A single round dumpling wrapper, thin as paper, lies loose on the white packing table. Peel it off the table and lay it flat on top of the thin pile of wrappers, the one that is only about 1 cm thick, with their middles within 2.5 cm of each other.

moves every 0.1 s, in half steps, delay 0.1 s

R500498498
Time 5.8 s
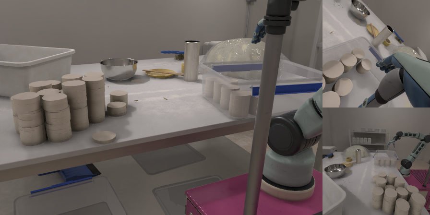C520 R595538534500600500458500591080t513490603i518589604m503590605r489590602l476588586e646503415

Rm500499500
Ri498500500m500484499r500491501l500498501
Ri496500500m500463488r500464495l502480506
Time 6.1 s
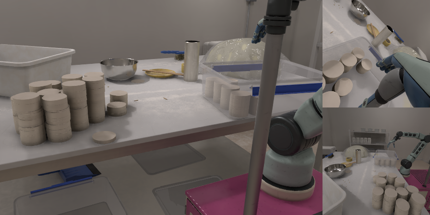C520 R595538534500600500458500591080t513490603i518589604m503589605r489590602l476588586e646503415

Ri496500500m501453468r502446473l505455497
Ri497500500m502465463r502457456l506449473
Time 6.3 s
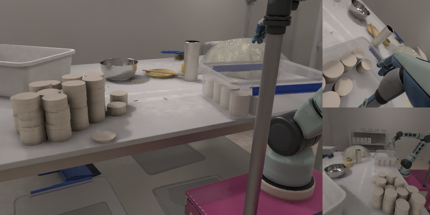C520 R595538534500600500458500591073t513490603i515589604m503562599r489565601l477575591e646503415

Rl503468461
Rm501496489l502490471
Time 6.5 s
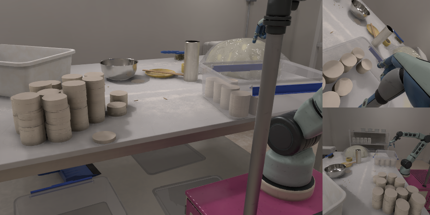C520 R595538534500600500458500591061t513490603i513589604m505538572r491534569l482535573e646503415

Rm500499494l500500486
Rt500501500r500501496l501500495
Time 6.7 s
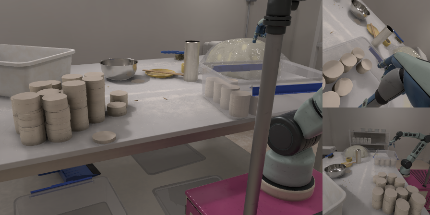C520 R595538534500600500458500591060t513489603i513589604m505537566r491533559l482533554e646503415

R487502509500498502500t500504501i500497501m500500497
R468508524500496506500t500511503i500489503m500500497r500500497l501500498
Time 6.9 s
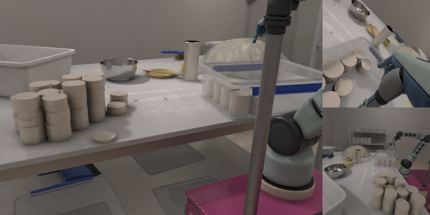C520 R595538534500600500458500591060t513490603i513589604m505536563r491534557l482533551e646503415

R449516540499492508500t500504501i500499500m500500499l500500499
R433520551497488510500t499500500i499500500
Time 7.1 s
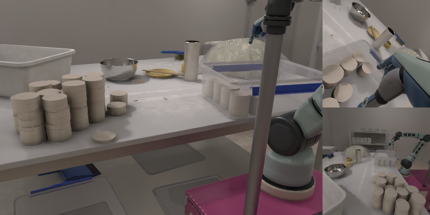C520 R590539537497600500456499590051t513496605i513582606m505537562r491534556l482533550e646502418

R428520557497488512500t500501500i500499500
R422522561497488514500t500499499i500498500
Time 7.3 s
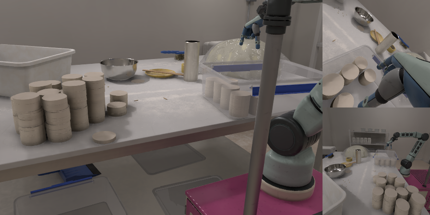C520 R582541543493600498452499587053t512495605i512585605m505536562r491533556l482533550e645497426

R420524562497486514500t500504501i500495501
R422524561497486514500t500517502i500483502m500500498r500501498l500501499
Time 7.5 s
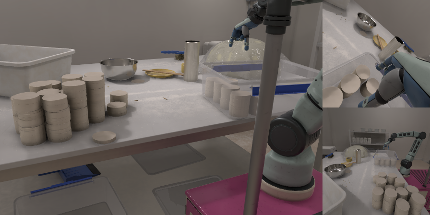C520 R574544550488599496448498585050t513496605i513582606m505536562r491533556l482533550e642493436

R422524561497488512500t500502500i500498500m500500501r500501500l500500501
R424524559497490512500t501511500i501489500m500500499r500500499l500500499
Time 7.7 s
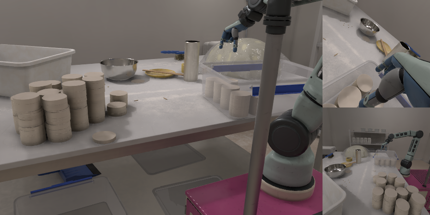C520 R565547557484598493443496582038t513504606i513573607m505536561r491534555l482533549e639489447

R422524559497492512500t500493498i500507498m500500501r500500501l500500501
R422524559497496510500t500497499i500502499
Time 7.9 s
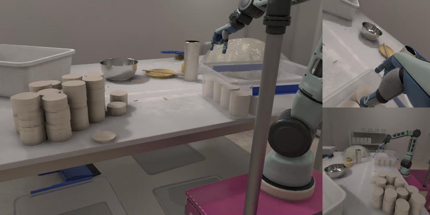C520 R556550564480598491440495580035t513506606i513571607m505536561r491534555l482533549e634486457

R420526560496500506500t499498499i499503499
R424528557496502506500t500501500i500498500
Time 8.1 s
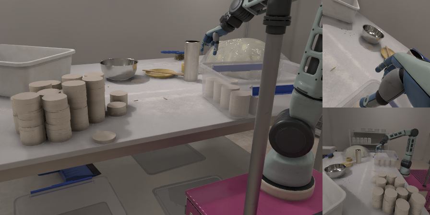C520 R547553571477597489440495580041t513502605i513576606m505536562r491534555l482533550e626484465

R424530557496506506500t501513500i501486500m500500499r500500498l501500499
R422530557496510504500t500502500i500497500m500500501r500499500l501500500
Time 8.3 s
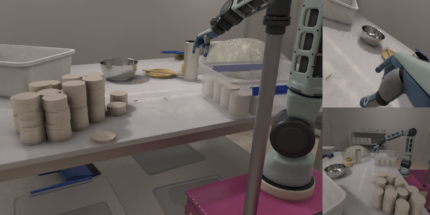C520 R539556577475596488441495580039t513504605i513574606m505536562r491534555l482533550e615483472

R422532557498514502500t500501499i500500499
R424532557498518500500t499496499i499503499m500500501r500500501
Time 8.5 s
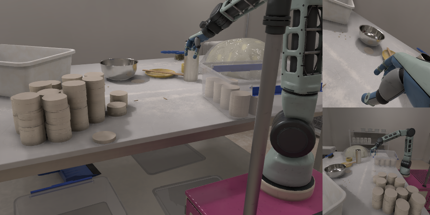C520 R530559584473596487444496583031t513509605i513568606m505536562r492534555l482533550e602483478

R424532555498520498500i500498500
R423534553498524498500t500507500i500489500m500500498r500501499l500500499e394526535
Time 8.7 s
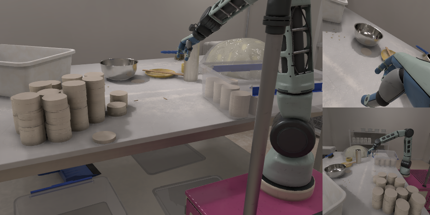C520 R521563590473596488451497587034t513506604i513570605m505536563r492533555l482533550e590484483

R426534555498526498500t500504500i500499500m500500499r500501500l500499500e388534530
R423536553498528496500t501511499i501492499r500500499l500500499
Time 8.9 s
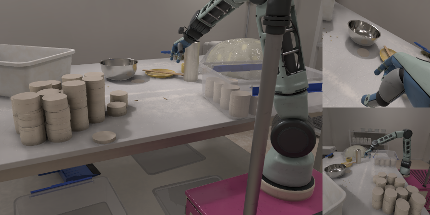C520 R513568597473596489459499591028t513509604i513564605m505536562r492534555l482533550e579487487

R424538555496532496500t500501500i500503500m500500501r500500501l500500501
R423536553496534496500t500501500i500501500
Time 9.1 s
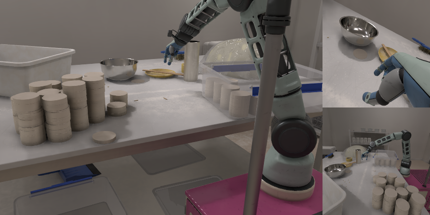C520 R504572603473596491469501595023t513514604i513563605m505536562r492534555l482533549e566492490

R423536553496534494500
R423536553496534494500i499500500
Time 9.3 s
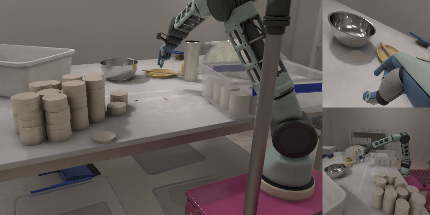C520 R495576609474596492482503598025t513513604i513565605m505536562r492534556l482533550e552499493

R425538553496534496500t500501500i500499500
R425538553496532496500
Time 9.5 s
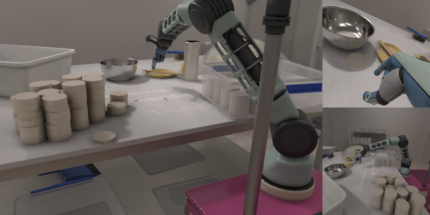C520 R487581616475597493496506600025t513513604i512565605m505536562r492534556l482533550e538508495

R437532546496528496500t500504500i501497500r500500499l500500499e416598534
R446526538498524498500t500509499i501491499m500500498r500500498l500500498
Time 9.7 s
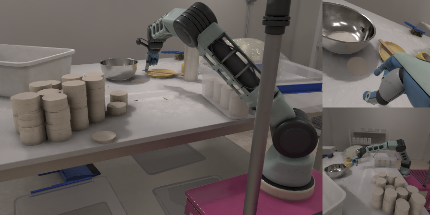C520 R479585622476597494507508599024t513514604i513565605m505536562r492534556l482533550e527519499

R465516522498516498500t500503500i500496500m500501500r500500499l500500499
Rt499498500i499502500m500500501r500500501l501500501
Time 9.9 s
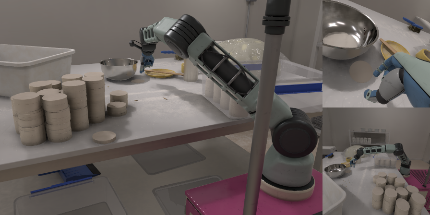C520 R474588625477597495516508598017t513519604i513560605m505536561r492534555l482533549e519529503

R502498502m500500501
R502496500t500497500
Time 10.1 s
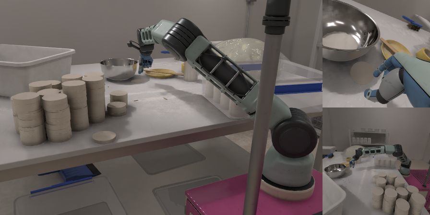C520 R473588626477597495517509598020t513517604i513562605m505537562r492534555l482533550e518532504

hold
hold
R502496498
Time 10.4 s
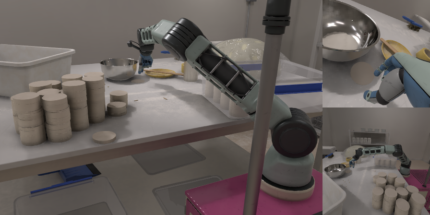C520 R473588626477597495517509598022t513515604i512564605m505537562r492534556l483533550e518532504

R504494498
R504492500
hold
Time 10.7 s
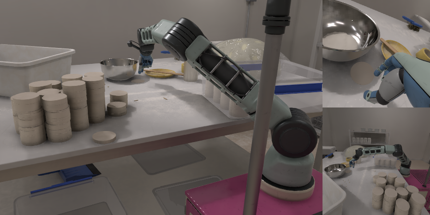C520 R473588626477597495517509598022t513515604i512564605m505537562r492534556l483533550e518531504

hold
hold
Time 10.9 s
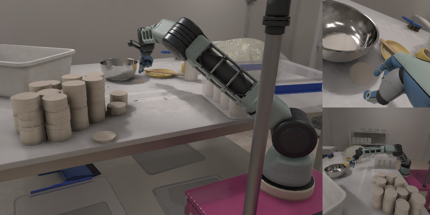C520 R473588626477597495517509598022t513515604i512564605m505537562r492534556l483533550e518531504

R494510504
R489524511
R485532515
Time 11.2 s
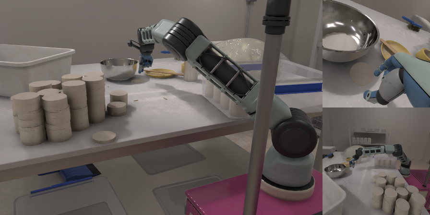C520 R473589626477597495517509598022t513515604i512564605m505536562r492534556l483533550e518532505

R483532517
R485532515
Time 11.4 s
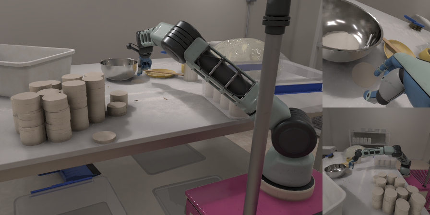C520 R471592628477597495517509598022t513515604i512564605m505536562r492534556l483533550e517535507

R491528509
R494522504
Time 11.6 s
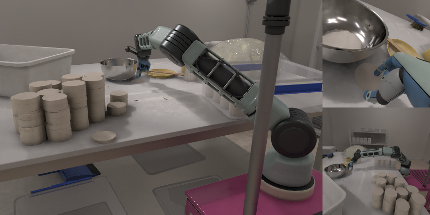C520 R469596630477597495517509598022t513515604i512564605m505536562r492534556l483533550e516538509

R500514502
R502512500
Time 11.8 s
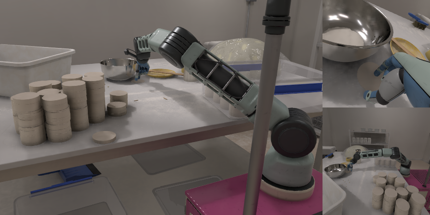C520 R468599631477597495517509598022t513515604i512564605m505536562r492534556l483533550e515539510

R502512500
R502508500
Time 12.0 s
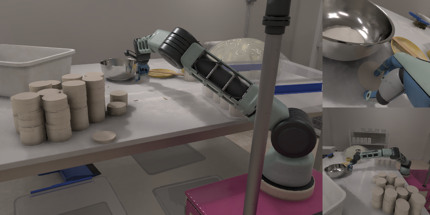C520 R468601631477597495517509598022t513515604i512564605m505536562r492534556l483533550e515540510

hold
hold
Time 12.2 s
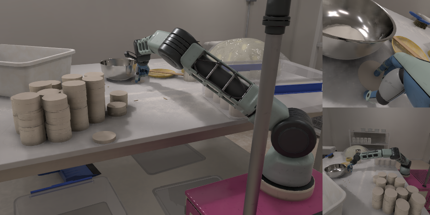C520 R468602631477597495517509598022t513515604i513563605m505536562r492534556l483533550e514540510

R502502498i500502501
R502506498
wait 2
R506504476498490500500i500503500
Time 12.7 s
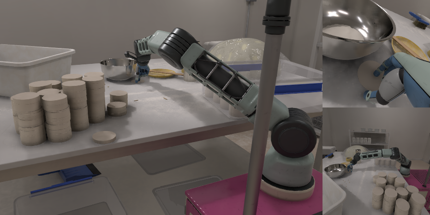C520 R468602631477597496517508598022t513515604i513562605m505536562r492534556l483533550e514540510

R515502451498478500500e520452467
R520502435498472500500i499502500
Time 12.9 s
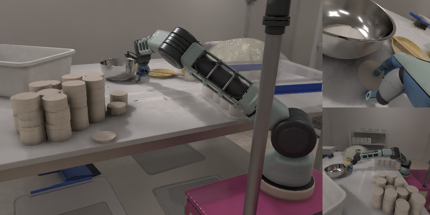C520 R469601630477597495514508599023t513515604i513565605m505536562r492534556l483533550e515538509

R521504428498468500500i499500500
R523504424498466500500
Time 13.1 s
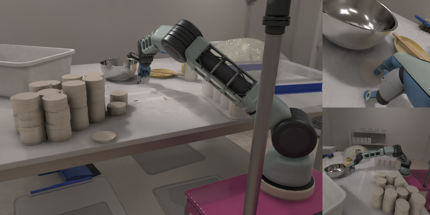C520 R471601623477597493504508600024t513515604i513566605m505536562r492534556l483533550e518531504

R523504424498466500500i499498500
R521504422498464500500i500497500
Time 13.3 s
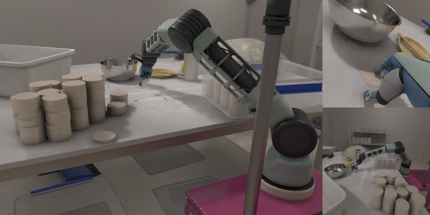C520 R473601615478597490491508599024t513515604i513567605m505536562r492534556l483533550e524522501

R521504426498466500500i500496500
R519504433498470500500
